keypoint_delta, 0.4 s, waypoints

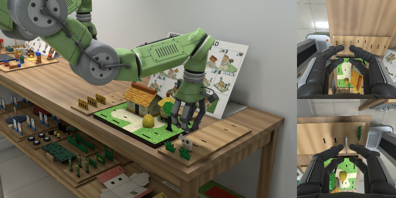R 117 451 965, -8 99 7, -73 0 -69, 12, tips 19 -14 147, 18 14 146, -18 14 147, -18 -14 146. L -251 348 1377, 0 100 0, 72 0 69, 12, tips 18 14 147, 18 -14 147, -18 -14 147, -18 14 147. Base. Camera 535, 0 35 93, 100 0 0

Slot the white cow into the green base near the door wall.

R500542500496500496503500503t500500500i500500500m500500500r500500500 L500500500504500503497500497t500500500i500500500m500500500
